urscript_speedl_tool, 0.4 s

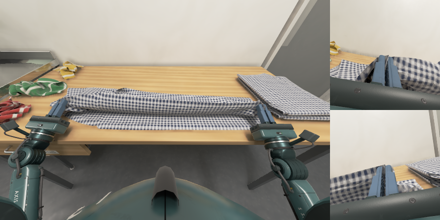R 373 296 328, 1 -32 95, 100 -1 -2, 5. L -416 294 359, 10 -32 94, 99 0 -11, 4. Base. Head 0 43. Camera 1201, 0 68 73, 100 0 0

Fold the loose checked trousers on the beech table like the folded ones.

speedl(in_tool([0.011, 0.001, 0.011, -0.02, -0.05, 0.05]), a=5) # right
rq_move(251) # right
speedl(in_tool([0.007, -0.001, 0.005, 0.02, -0.04, -0.05]), a=5) # left
rq_move(252) # left
set_base([0.000, 0.000, 0.000])
set_head([0.00, 0.00])
